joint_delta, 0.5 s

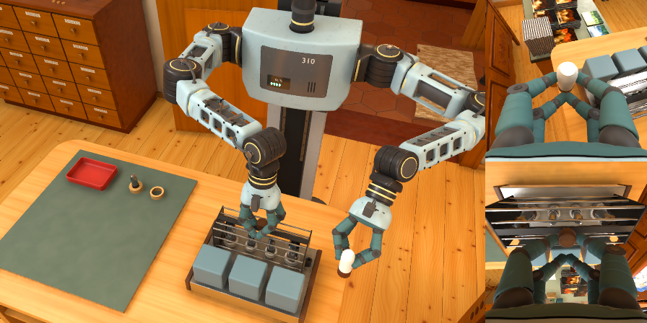R joints 101 7 -95 66 92 -84 -27, 570 12 172, 20 3 -98, 7 100 4, 21, tips 18 -17 130, 19 20 131, -19 6 131, -19 -6 131. L joints 89 63 -86 108 -114 51 -56, 611 216 195, 70 -25 -67, -34 -94 0, 19, tips 18 18 130, 19 -17 129, -19 -4 130, -19 4 130. Torso joints 699. Base. Camera 1120 124 976, -67 -18 -72, -26 97 0

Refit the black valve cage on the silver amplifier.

R517503513498510480494565t501467502i500530500m500541500r500459500 L529460508497519573577485t501463476i501547461m500544453r500456452 B500500500
